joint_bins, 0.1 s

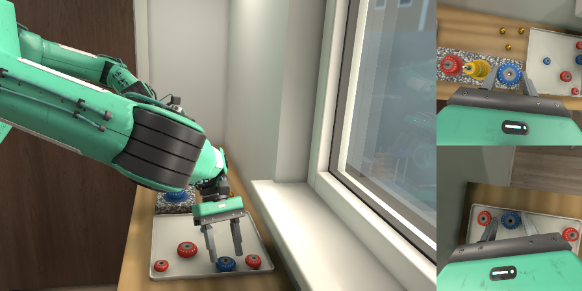R joints 72 36 -103 94 -123 93 150, 569 -278 41, 4 -49 -87, -99 -10 1, 52. L joints 71 35 -92 121 40 -78 -104, 535 69 158, 49 -13 -86, -25 -97 1, 51. Torso joints 696. Base. Camera 304 -922 516, 33 89 -30, 94 -34 2

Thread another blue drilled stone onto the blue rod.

127 128 128 127 127 127 128 122 126 128 126 126 125 130 128 96 128 128 128 128
